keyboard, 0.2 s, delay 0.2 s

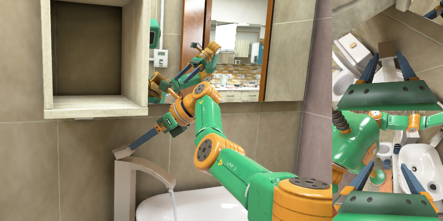R 434 111 483, -70 67 -24, -29 5 96, 80. L -62 234 781, -71 62 33, 38 -6 92, 52. Camera 1462, 1 18 98, 100 -4 0

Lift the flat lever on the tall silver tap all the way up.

L> x10
